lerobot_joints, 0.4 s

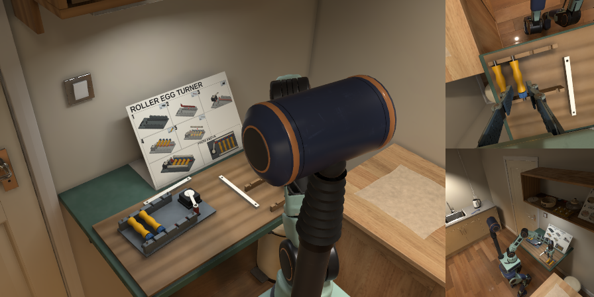R joints 23 32 -21 94 13 57 130, 439 -320 80, 0 0 -100, -4 100 0, 36. Torso joints 299. Camera -390 561 1030, 64 -49 -59, -60 -80 1
{"j1.pos": 22.7, "j2.pos": 31.6, "j3.pos": -20.7, "j4.pos": 93.9, "j5.pos": 12.6, "j6.pos": 57.1, "j7.pos": 129.9, "grip.pos": 26, "t1.pos": 299.2}

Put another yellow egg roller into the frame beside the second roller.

{"j1.pos": 23.8, "j2.pos": 32.1, "j3.pos": -19.2, "j4.pos": 94.7, "j5.pos": 12.0, "j6.pos": 55.3, "j7.pos": 130.1, "grip.pos": 26, "t1.pos": 300.3}
